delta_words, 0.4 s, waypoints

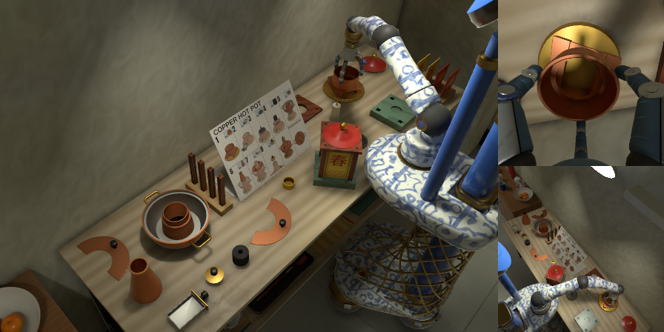R 445 1244 1735, 0 100 1, -100 0 -2, 118, tips 0 -71 146, 57 30 147, -56 33 147. Base. Camera 1339, 0 73 68, 100 0 0

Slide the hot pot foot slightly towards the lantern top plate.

R right 1 up 2 open 17t500495500i508506500m492505500 B500500500
